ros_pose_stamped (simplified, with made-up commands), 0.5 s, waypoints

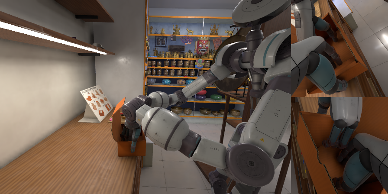R 688 -3 863, 0 0 -100, 71 70 0, 49, tips 21 23 153, 30 93 154, 6 93 154. L 671 113 886, 8 18 -98, -12 98 17, 45, tips 21 -25 153, 30 -91 155, 6 -91 154. Base. Camera 601 792 1316, 1 -98 -22, -100 -2 3
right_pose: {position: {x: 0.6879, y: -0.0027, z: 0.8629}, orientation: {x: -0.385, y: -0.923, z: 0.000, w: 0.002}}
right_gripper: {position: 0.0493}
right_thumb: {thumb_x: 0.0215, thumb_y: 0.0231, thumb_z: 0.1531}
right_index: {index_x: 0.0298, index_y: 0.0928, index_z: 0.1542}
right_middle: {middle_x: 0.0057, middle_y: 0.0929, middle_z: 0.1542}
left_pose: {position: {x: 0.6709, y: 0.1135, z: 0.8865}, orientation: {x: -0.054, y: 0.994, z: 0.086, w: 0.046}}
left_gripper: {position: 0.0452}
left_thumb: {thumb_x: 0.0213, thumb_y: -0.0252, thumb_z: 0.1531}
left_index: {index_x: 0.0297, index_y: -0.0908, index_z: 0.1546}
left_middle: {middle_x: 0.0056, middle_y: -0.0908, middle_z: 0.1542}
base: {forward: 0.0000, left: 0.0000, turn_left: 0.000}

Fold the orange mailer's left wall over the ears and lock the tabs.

right_pose: {position: {x: 0.6872, y: -0.0035, z: 0.8530}, orientation: {x: -0.383, y: -0.924, z: 0.003, w: 0.001}}
right_gripper: {position: 0.0561}
right_thumb: {thumb_x: 0.0205, thumb_y: 0.0182, thumb_z: 0.1532}
right_index: {index_x: 0.0298, index_y: 0.0959, index_z: 0.1552}
right_middle: {middle_x: 0.0060, middle_y: 0.0939, middle_z: 0.1546}
left_pose: {position: {x: 0.6706, y: 0.1208, z: 0.8817}, orientation: {x: -0.053, y: 0.994, z: 0.092, w: 0.040}}
left_gripper: {position: 0.0268}
left_thumb: {thumb_x: 0.0217, thumb_y: -0.0371, thumb_z: 0.1516}
left_index: {index_x: 0.0297, index_y: -0.0812, index_z: 0.1531}
left_middle: {middle_x: 0.0056, middle_y: -0.0848, middle_z: 0.1533}
base: {forward: 0.0000, left: -0.0001, turn_left: 0.000}
